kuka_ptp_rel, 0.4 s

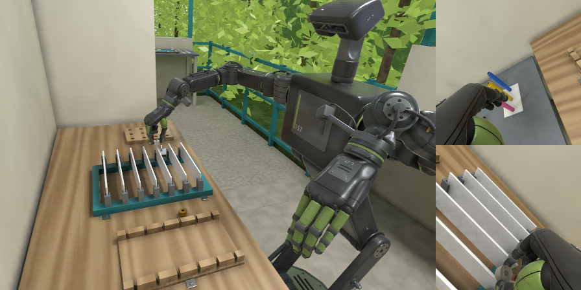R joints 84 79 -90 104 78 -49 17, 490 -383 962, 0 1 -100, 98 21 0, 8, tips 14 31 125, 15 65 126, 7 44 66, -10 41 59, -21 41 53. L joints 106 89 -78 139 78 -92 61, 348 338 1106, 0 0 -100, -97 -25 0, 96, tips 15 12 123, 21 -106 124, 4 -106 125, -13 -107 122, -28 -104 102. Torso joints 436. Base. Camera 666 615 1434, -36 -83 -43, -93 37 7

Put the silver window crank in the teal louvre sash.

R: PTP_REL {A1 -2.10, A2 6.46, A3 0.58, A4 0.04, A5 -6.38, A6 -0.47, A7 11.91}
R: GRIP(0.0)
